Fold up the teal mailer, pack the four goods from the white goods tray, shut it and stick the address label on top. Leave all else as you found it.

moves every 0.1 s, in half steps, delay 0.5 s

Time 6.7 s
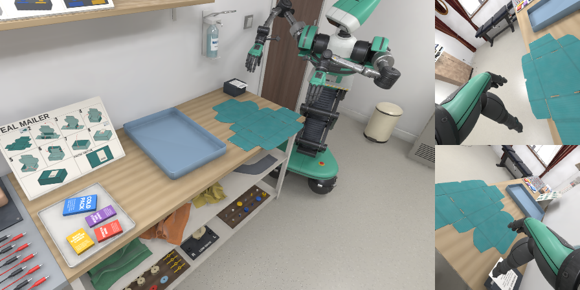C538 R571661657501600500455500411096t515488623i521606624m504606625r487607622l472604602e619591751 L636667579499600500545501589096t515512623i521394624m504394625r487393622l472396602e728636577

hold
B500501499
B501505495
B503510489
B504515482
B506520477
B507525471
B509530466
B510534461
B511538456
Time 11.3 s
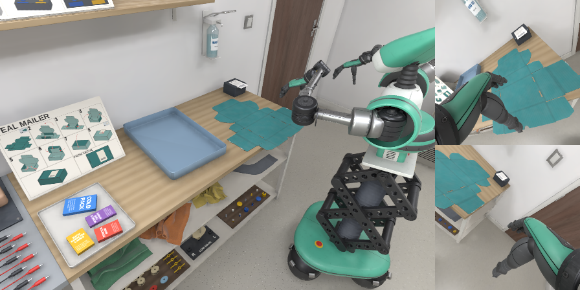C538 R699661622499600499420500561096t515488623i521606624m504606625r487607622l472604602e783591559 L611667573500600501579501439096t515512623i521394624m504394625r487393622l472396602e592636483

B502509490
hold
hold
hold
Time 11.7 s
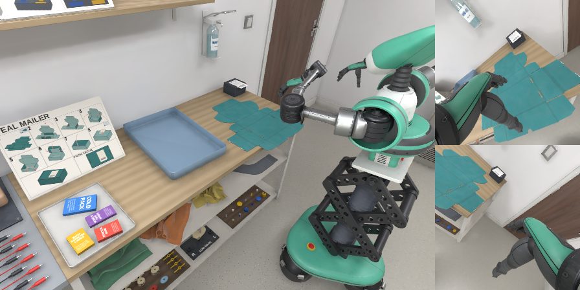C538 R702661615499600499427500568096t515488623i521606624m504606625r487607622l472604602e780591543 L609667574500600501573501432096t515512623i521394624m504394625r487393622l472396602e582636486

hold
hold
hold
hold
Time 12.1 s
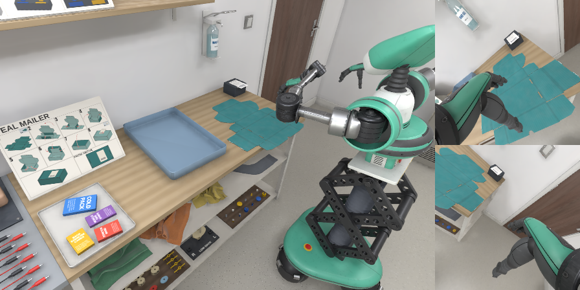C538 R703661612499600499429500570096t515488623i521606624m504606625r487607622l472604602e778591538 L609667575500600501571501429096t515512623i521394624m504394625r487393622l472396602e578636487

hold
hold
R500506500e504514502 L500506500e502522504
R498520500e509542505 L500522500e507568509
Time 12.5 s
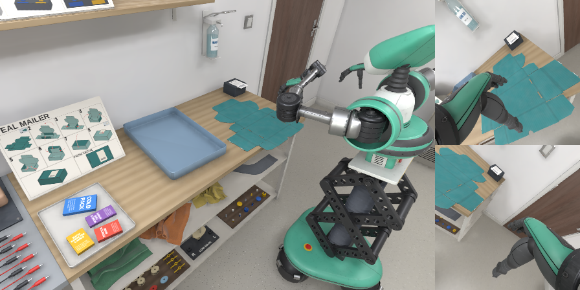C538 R703661612499600499429500570096t515488623i521606624m504606625r487607622l472604602e778591538 L609667575500600501571501429096t515512623i521394624m504394625r487393622l472396602e579636487

R498538500498500498500e509568505 L500540502e512608515
R498552502e504576502 L498554502498500498500e516626519
R498554502e502574498 L498556502e518624520
R500548500e501570492 L500548500500500500500e522616520
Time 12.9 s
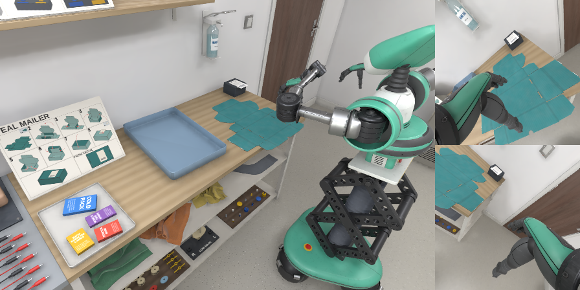C538 R703661612499600499429500570096t515488623i521606624m504606625r487607622l472604602e778591538 L609667575500600501571501429096t515512623i521394624m504394625r487393622l472396602e579636487

R502534498e501568488 L502532498e522602524
R504518496502500502500e501556486 L504514498502500502500e527584526
R502502498e503532490 L502500498e524548516
Le515516507
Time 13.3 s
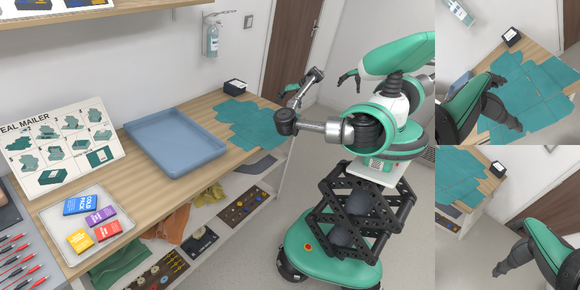C538 R703670612500600498429501570096t515488623i521606624m504606625r487607622l472604602e779602539 L609676575501600500571499429096t515512623i521394624m504394625r487393622l472396602e581654490

hold
hold
hold
hold
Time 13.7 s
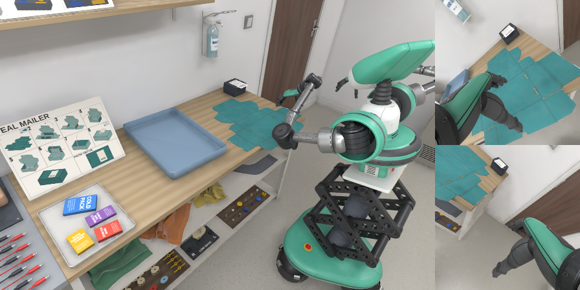C538 R703677612499600499429500570096t515488623i521606624m504606625r487607622l472604602e779616537 L609682575501600501571500430096t515512623i521394624m504394625r487393622l472396602e585676494

R496502502
R490502503498498500500
R483504508496496498500e501514532
R477508510496494498500e502526542
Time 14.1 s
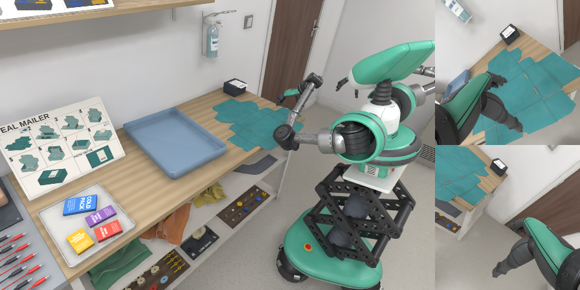C538 R703676612499600500429500570096t515488623i521606624m504606625r487607622l472604602e780617536 L609682574500600501571501430096t515512623i521394624m504394625r487393622l472396602e587678495

R469510513496494498500e499532552
R461510516496492498500e496534561
R452510519496492498500e489538573
R444510520496492496500e482542580
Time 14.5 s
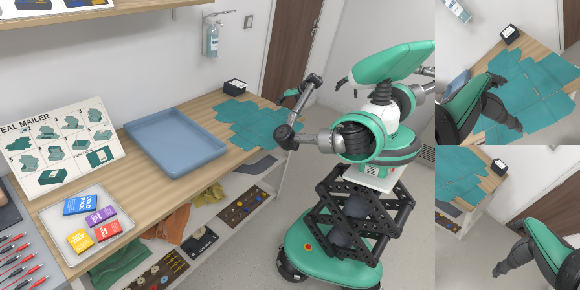C538 R702676613499600499428501570096t515488623i521606624m504606625r487607622l472604602e780617538 L609682574500600501571501430096t515512623i521394624m504394625r487393622l472396602e587678495

R436512520496492496500e472546585
R428512519498492496500e462550588 L500500500
R419508518498492496500e454552589
R413504515e440548588
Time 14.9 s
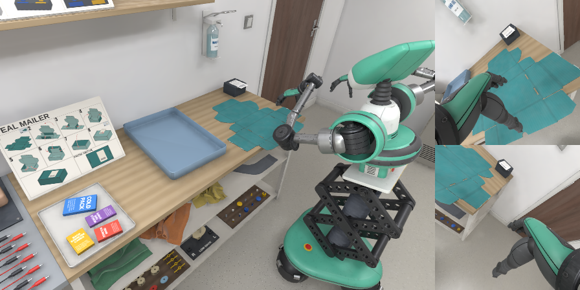C538 R695678615501600495425504566096t515488623i521606624m504606625r487607622l472604602e780623548 L609682575500600501571501429096t515512623i521394624m504394625r487393622l472396602e587678495

R409504511500496496500e432550585
R404500507500496498500
R402496502502496498500
R403492495
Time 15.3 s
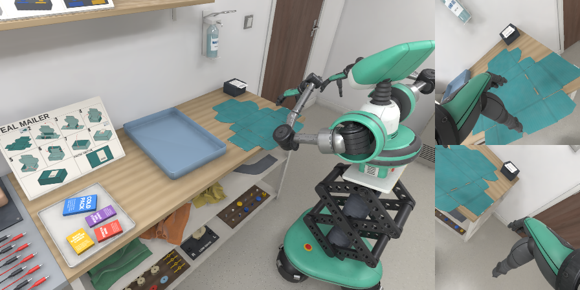C538 R681681620504600492421508561096t515488623i521606624m504606625r487607622l472604602e774633566 L609682575500600501571501430096t515512623i521394624m504394625r487393622l472396602e587678495

R404490489502500498500
R410488485
R414488482502502500500
R424488481
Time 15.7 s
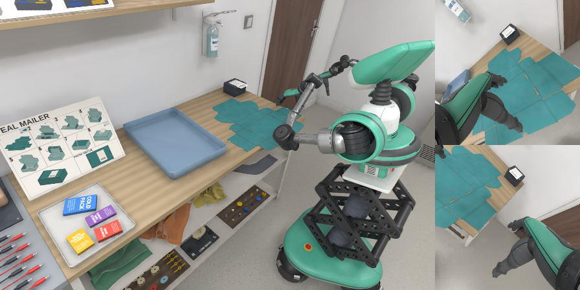C538 R662681622506599491420510559096t515488623i521606624m504606625r487607622l472604602e761643583 L609682575500600501571501430096t515512623i521394624m504394625r487393622l472396602e587678495

R434488478502502500500
R444488479
R454488480502502500500
R466492485
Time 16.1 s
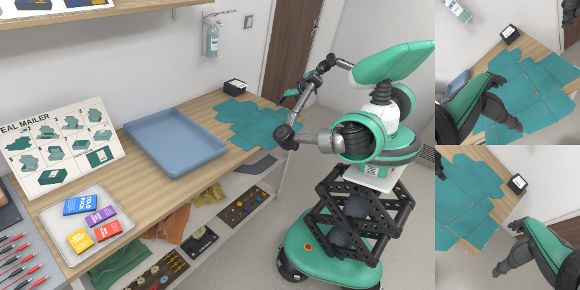C538 R643679620508599492420511558096t515488623i521606624m504606625r487607622l472604602e742651595 L609682575500600501571501430096t515512623i521394624m504394625r487393622l472396602e587678495

R479494490
R489498495
hold
hold
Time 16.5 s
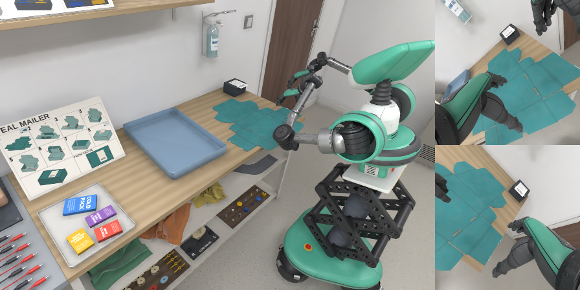C538 R630676616508599493420511560096t515488623i521606624m504606625r487607622l472604602e727654599 L609682575500600501571501430096t515512623i521394624m504394625r487393622l472396602e587678495

hold
R496510502 L454506478498504500500e454480460
R493520507 L405512457496506498500e422468419
R489526509e494516499 L376512444496506496500e424480401
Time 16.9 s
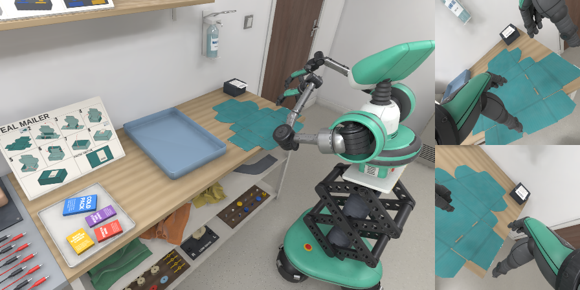C538 R626676614508599493421511560096t515488623i521606624m504606625r487607622l472604602e721654600 L609682575500600501571501429096t515512623i521394624m504394625r487393622l472396602e587678495

R489524509502500500500 L378512444495508494500e446496405
R491528509 L382514445495508494500e461502409
R491526511 L384512447496508496500
R491526509 L384512445496506496500
R491526509 L382514445496506496500
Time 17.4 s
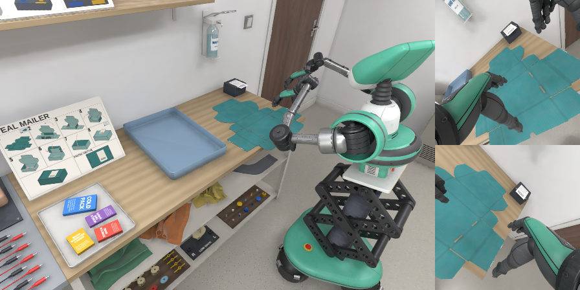C538 R625678615508599493421511560096t515488623i521606624m504606625r487607622l472604602e721655600 L600683571500600499569500428096t515512623i521394624m504394625r487393622l472396602e579675487

R491526509 L384516447496508496500
R491532511 L391520450496508498500
R491544511 L412534464496504498500
R489558511 L436550478498502498500
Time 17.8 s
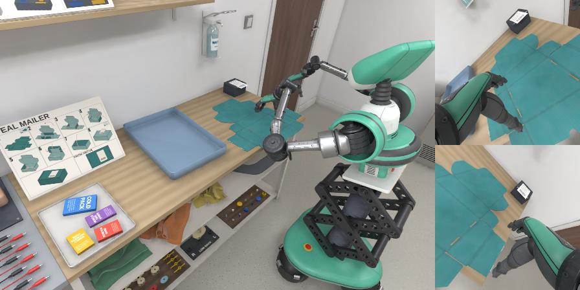C538 R623683617508599494421510560096t515488623i521606624m504606625r487607622l472604602e720658600 L576686560504600496565495424096t515512623i521394624m504394625r487393622l472396602e570675468

R489574511 L461570496
R491580511 L478576504
R495554507 L493554507
L498520502500500502500
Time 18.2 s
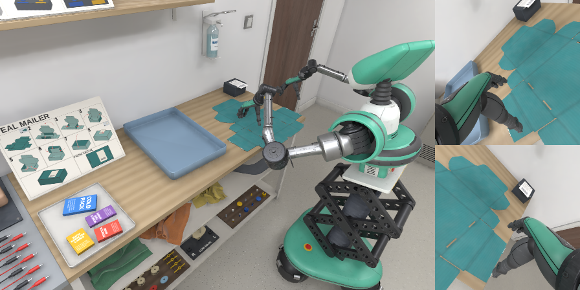C538 R621689619508599494421510560096t515488623i521606624m504606625r487607622l472604602e719660600 L552689549506600493561491421096t515512623i521394624m504394625r487393622l472396602e567673455

R500498500
hold
hold
hold
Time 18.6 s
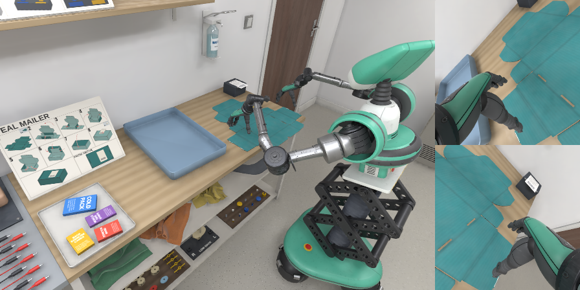C538 R619703621508599494421511560096t515488623i521606624m504606625r487607622l472604602e718665598 L542702547507599492560489420096t515512623i521394624m504394625r487393622l472396602e568677451

R500512498 L500512500
R498532498 L500532498
R498546496 L500544498
R500542496 L500538498
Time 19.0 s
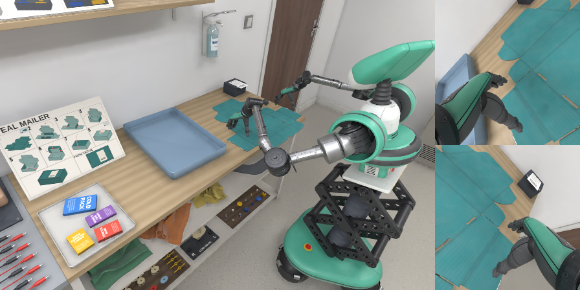C538 R618706622508599494421510560096t515488623i521606624m504606625r487607622l472604602e718666598 L542705547506599492560490420096t515512623i521394624m504394625r487393622l472396602e569677451

R504528496 L504526496
R507516491 L507514491
R515512485500500498500 L517510484
R524510476 L526508473
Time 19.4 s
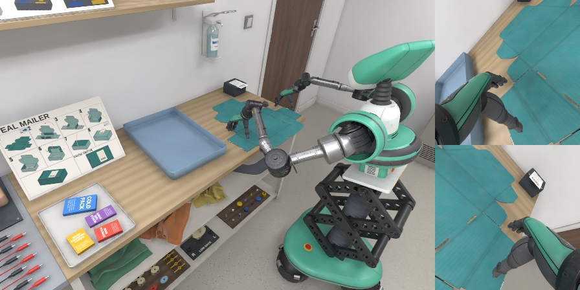C538 R618710621508599494421510560096t515488623i521606624m504606625r487607622l472604602e718667598 L542709547506599492560490420096t515512623i521394624m504394625r487393622l472396602e569678450

R535508466m501494502 L538508462m500505501
R544508458m501492502 L549508451m500506502
R548508453m501490503 L553506447m500507502
R544508456m501490503 L551508449m501508502
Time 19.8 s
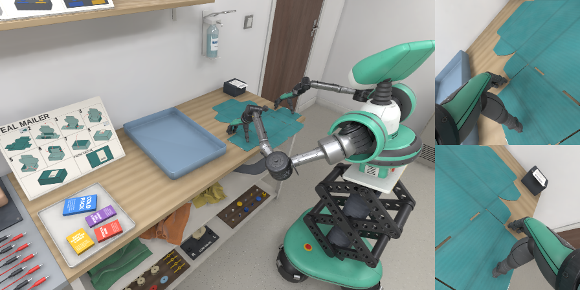C538 R619714620507600495421508560096t515488623i521606624m503610624r487607622l472604602e719669597 L542713546505600492560491420096t515512623i521394624m504391624r487393622l472396602e570680448

R533508469m501489503 L538508462m501508502
R518510482m500489502 L520508480m501509502
R507510493m500489502
Lm500509502
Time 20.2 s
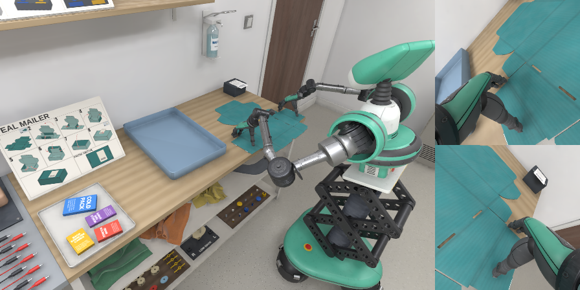C538 R625714614506600496421508561096t515488623i521606624m504612624r487607622l472604602e726668596 L550714538504600494560492420096t515512623i521394624m504389624r487393622l472396602e571681440

Rm500490502 Lm500510502
R502490496 L498488500496502496500
R495456494496498496500 L490452503498504496500
R486438481498490502500 L474432503502516498500m500502501
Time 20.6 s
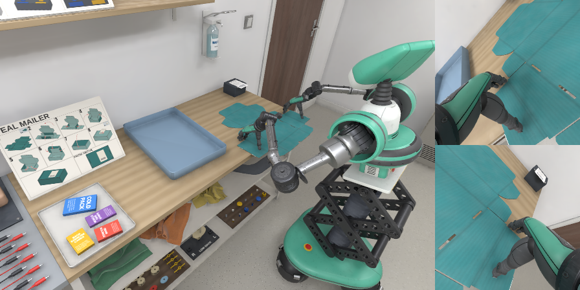C538 R630714608506600496421507561096t515488623i521606624m504609625r487607622l472604602e732667595 L556714532504600494560493420096t515512623i521394624m504391625r487393622l472396602e572679431

R477450454503482510500m500505499 L458444498508532499500m500495499
R473478428506476516500m500507499 L443466492512544501500m500494499
R470490419508472517500m500507499 L437476490514550501500m500495499
R470494419508472517500 L435480490516550500500
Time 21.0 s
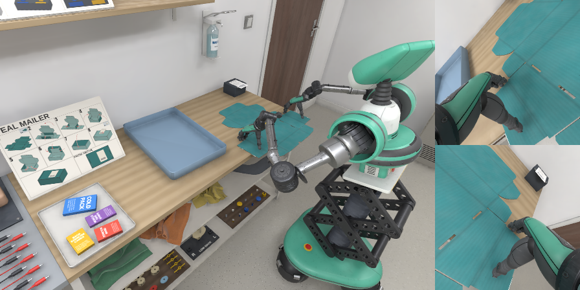C538 R630713608508600495421509560096t515488623i521606624m504601626r487607622l472604602e732667595 L556712532505600492559491420096t515512623i521394624m504399626r487393622l472396602e572679432

R472496418506472518500e496508498 L435480490516552502500
R472496416506472518500e494508499 L433480491516552502500
R472496416506472518500 L433478491516552502500
R470496419506472518500 L433480491516552502500
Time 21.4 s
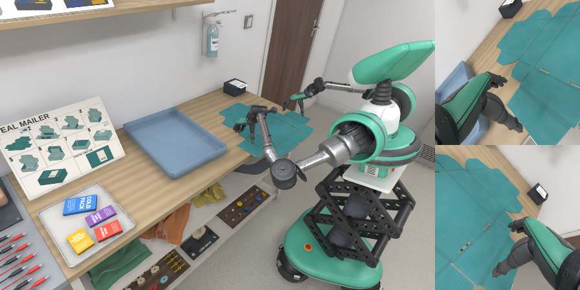C538 R625704598500600498413501549096t515488623i521606624m504604626r487607622l472604602e731666596 L547702531504600497538496408096t515512623i521394624m504395626r487393622l472396602e570675431

R470496419506470520500 L435482490515552505500
R478496436506476516500 L449486493512540503500
R491498467 L476492496506522501500
hold
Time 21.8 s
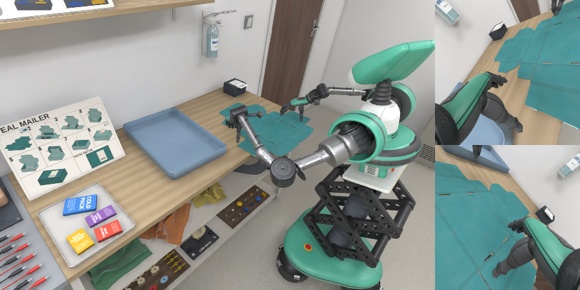C538 R619703581487599502406487530096t515488623i521606624m504606626r487607622l472604602e730668595 L533697530504600507502507400096t515512623i521394624m504394626r487393622l472396602e569673431

hold
R500500502
hold
hold
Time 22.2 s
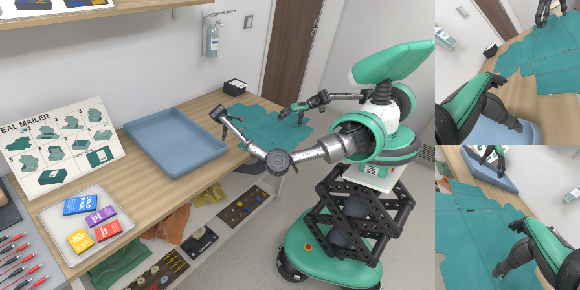C538 R613703566476597503404476513096t515488623i521606624m504606626r487607622l472604602e727672595 L521694529506599516471517406096t515512623i521394624m504394626r487393622l472396602e566672443

R500500500
hold
R500500500
hold
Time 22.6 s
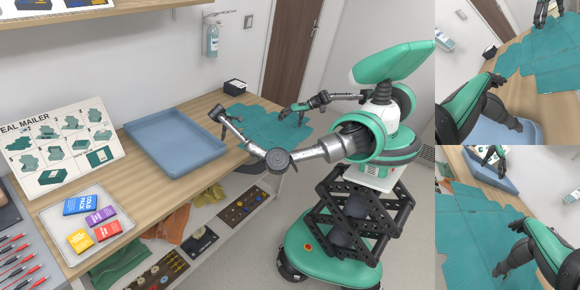C538 R613702566476597503404475513096t515488623i521606624m504606626r487607622l472604602e727673594 L521694529506599515470516406096t515512623i521394624m504394626r487393622l472396602e566671444

hold
R500500500 Lt504498501i501498499m500499500
Lt525483503i503488494m500490498r499497499
Lt551449493i508472483m501473492r497485494l496496497
Lt552419473i511465474m501461483r494472486l489489491
Lt528419463i510469473m501463477r492470481l486483484
Lt505449472m501478482r493479483l485484483
Lt494478487m501489488r495486485l488490488
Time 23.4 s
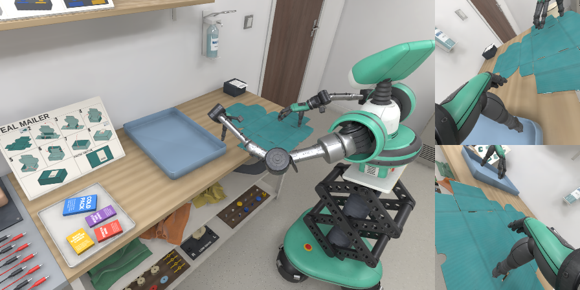C538 R613703566476597503404475513096t515488623i521606624m504606626r487607622l472604602e727673594 L521694529505599515470516406096t518511623i521394624m504393626r487393622l472396602e566671444

Lt494491496r498492490
Lt497494496r499495494l496497494
R500506500500500502500 L495520509m500499499
R502518498 L484558524502500500500t500498498
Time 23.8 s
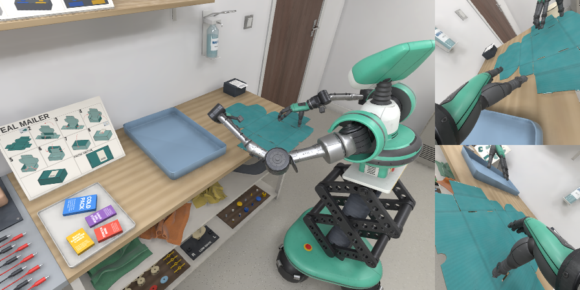C538 R613703566476597503404476513096t515488623i521606624m504606626r487607622l472604602e727673594 L521694529505599515470516406059t575428597i533359600m505350606r480363606l461385594e566671444

R502530498500500502500 L475586537504500500500
R502532498500500504500 L476592541504500500500
R502530498500502504500 L480578538504500502500
R502528496 L487560533
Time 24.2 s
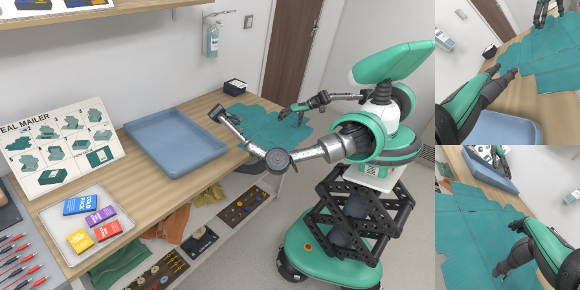C538 R613703566476597503404475513096t515488623i521606624m504606626r487607622l472604602e727673594 L521694529505599515470516406049t569413588i534354593m506343598r477352593l451378584e566671444

R502526498 L495544529
R500524500 L499532526
R500522500 L501526526
R500522500 L505522530
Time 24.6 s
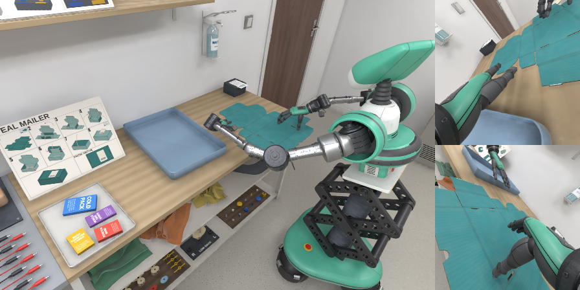C538 R613708566473596503405473513096t515488623i521606624m504606626r487607622l472604602e728675593 L516711536506598517470518406049t569412587i534354593m506343598r477352593l451377582e567674453

R500516500 L512518537
R500510500 L521512546
R500510500 L530506555
R500508500 L532502561
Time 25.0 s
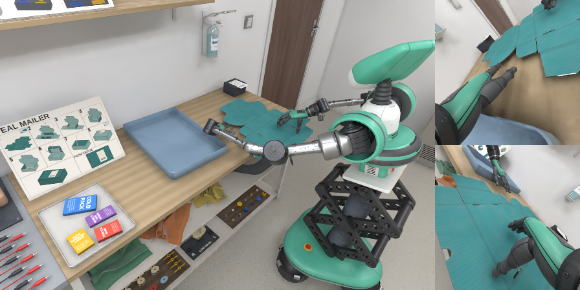C538 R613714566473596504405473513096t515488623i521606624m504606626r487607622l472604602e729677592 L515720542506598518470519407049t569412587i534354593m506343598r477352593l451377582e569675462

R500502500 L527500554
R500494500 L519500534
R500482500 L510500517
R500472500500498502500
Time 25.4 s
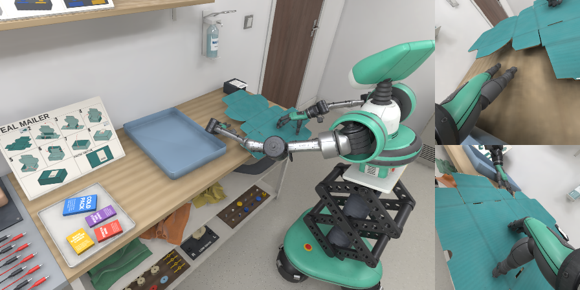C538 R613715566473596504405472513096t515488623i521606624m504607625r487607622l472604602e729678591 L518723550506598518470519407049t569412587i534354593m506343598r477352593l451377582e570674469

R496472500506492501500
R492480501514480499500e489480513
R486490503524468496500e483476516
R482498506530458497500 Li501500499
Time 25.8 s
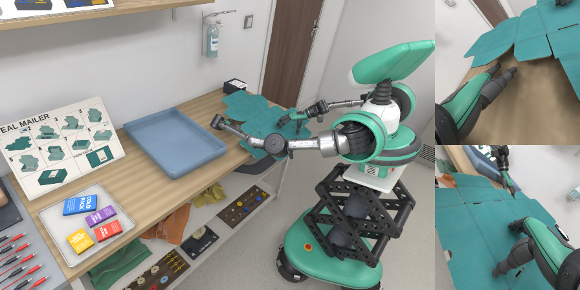C538 R613715566473596504405473514096t515488623i521606624m504606626r487607622l472604602e729678591 L524724560505598518470519407049t569412587i534354593m506343598r477352593l451377582e572675474

R480500504532452497500
R480500504534452497500 Li501499498
R480500504536452496500 Li500498497
R480502504536452494500 Li500498497
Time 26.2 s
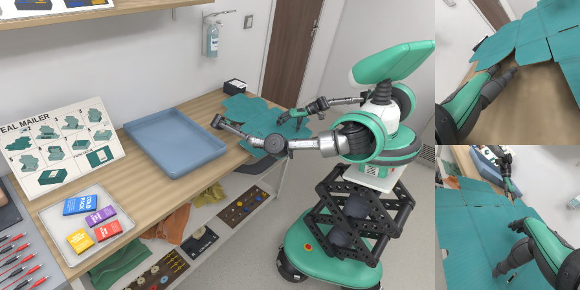C538 R612710566473596508404473502096t515488623i521606624m504606626r487607622l472604602e728675593 L524724560505598518470519407049t569412587i534354593m506343598r477352593l451377582e572675475

R482502504534452495500
R482504504530456497500
R486512505524466498500 Li500498497m500500499
R490522505514480499500
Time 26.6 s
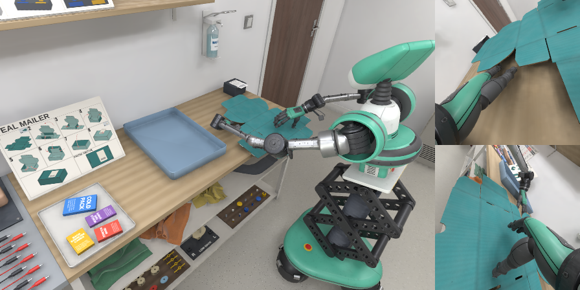C538 R608710568471593521409479465096t515488623i521606624m504606626r487607622l472604602e724671596 L524724560505598518470519407048t569412587i535356595m506343598r477352593l451377582e572675475

R494530505506490499500 Lm500499498
R496532502 Li500496495m500498497
R498528502
R500524502 Li501496494
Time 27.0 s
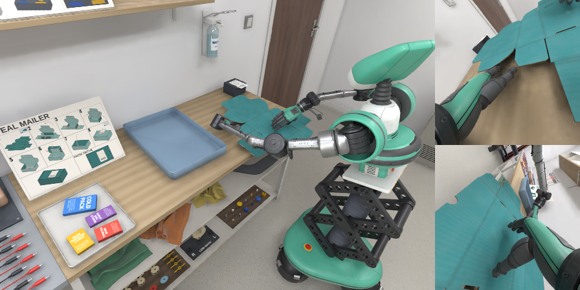C538 R604711569464588532425493435096t515488623i521606624m504606626r487607622l472604602e718667598 L524724560505598518470519407047t569412587i534356596m506343598r477352593l451377582e572675475

R500520504500500498500 Li501497495m500498497
Rt503503501i503500500
Li501496494
Rt504504502i504500500 L498498502i502495493
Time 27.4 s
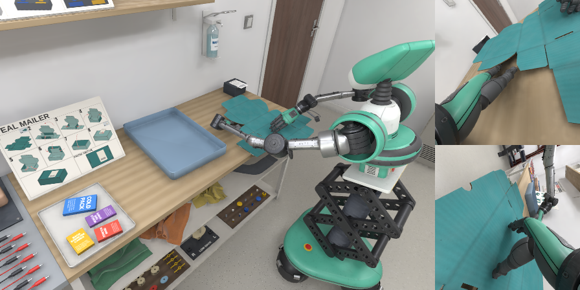C538 R602715570462586533429496429096t514486622i519606624m504606626r487607622l472604602e716668598 L524724560505598518470519407046t569412587i534356596m506345601r477352593l451377582e572675475

Ri505500500 L495482509505508508500i502496492
Rt505505502 L490460519510518519500i501498495
Rt505506502 L488444521512524525500i500499497
Ri506499501 L490436517512524525500i499500500e487478495
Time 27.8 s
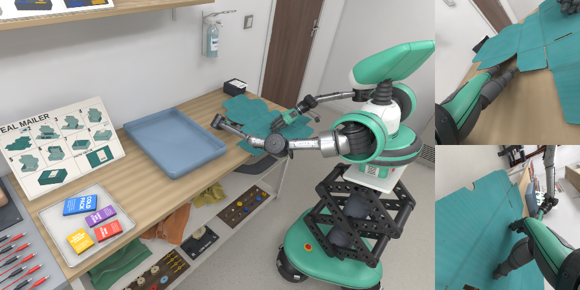C538 R602716569462586533429496429096t513485622i518606624m504606626r487607622l472604602e716668597 L524724560505598518470519406047t569412587i534355595m506346601r477352593l451377582e572675475

L500426500510522519500
Rt505507503i507498501 L513412485507520513500i500499499
L529410467501514506500i500498498
L542414456496508500500
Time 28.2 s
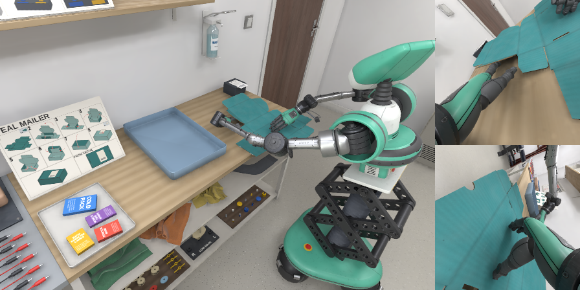C538 R602715570462586534429496430096t514486622i519606623m504606626r487607622l472604602e716668597 L522718562498598522461520410047t569412587i535353591m506346601r477352593l451377582e572674475

Rt505508503 L555426446492502497500m500496495
Ri506498501 L561440442487498491500m500497495
Ri507497501 L562454440487496489500m500498497
Ri507496501 L563462442487496487500i500500501e496496436
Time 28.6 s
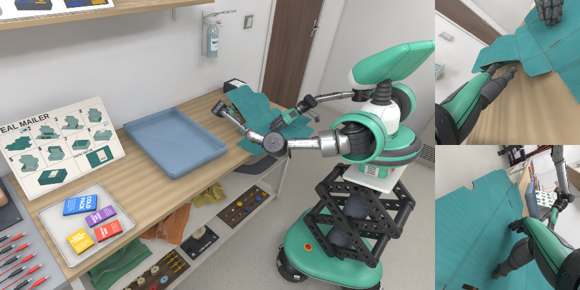C538 R602715570462586534429496430096t515486622i520606624m504606626r487607622l472604602e716668598 L523702561489595529445518418046t569412587i533356595m506346601r477352593l451377582e569671471

Rt505508503i506495502 L563474444487496487500
Ri506494502 L559482446487496489500
Ri506492503 L553492451489496489500
Rt505509503i506492502 L548496455489496491500
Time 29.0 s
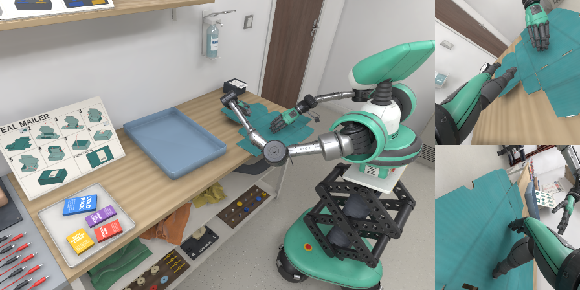C538 R602715570462586534429496430096t515487623i520607624m504606626r487607622l472604602e716668598 L535687549491597522445514418048t569412587i534354592m505343598r477352593l451377582e566672457

Ri506491503 L542502460491496491500
Ri506490503 L538502462491496493500
Rt505510503 L531504469493496493500
Ri505489503 L524502480493498495500
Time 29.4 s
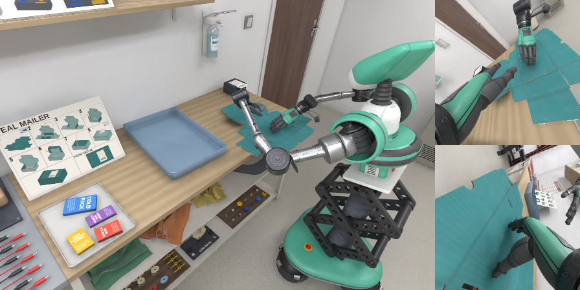C538 R602715570462586534429496430096t515486622i521607624m504606626r487607622l472604602e716668598 L548682537497599514448510415048t569412587i534354593m505343598r477352593l451377582e566671444

Rt505511503i505489503 L513502491
Ri505488503 L502502500
Rt505512504i505487503 L474504523504502502500
L443506550511504507500
